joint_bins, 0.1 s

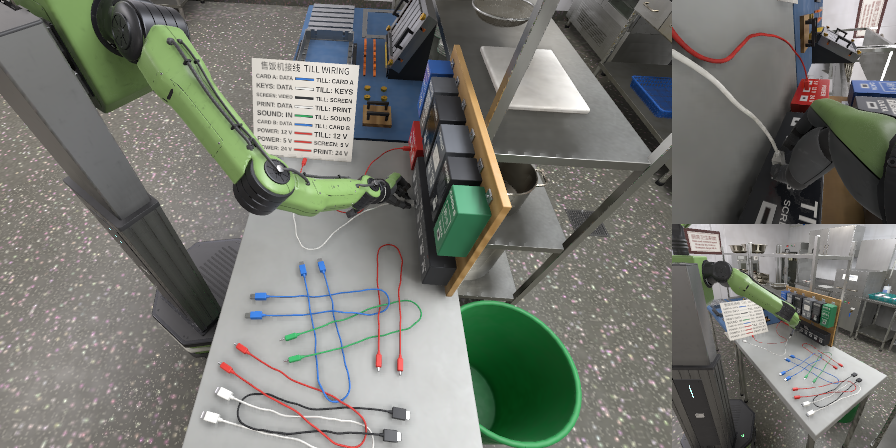R joints -25 60 76 1 1, 414 -607 877, 43 -65 -63, 83 55 -1, 5, tips 16 32 124, 16 59 125, 6 45 62, -10 43 55. Torso joints 791. Base. Camera -252 -826 1628, 49 35 -79, 60 -80 2

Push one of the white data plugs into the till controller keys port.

128 128 128 128 128 0 128 131 126 129 125 126 128 128 128 128 128 128 128 128 128 128
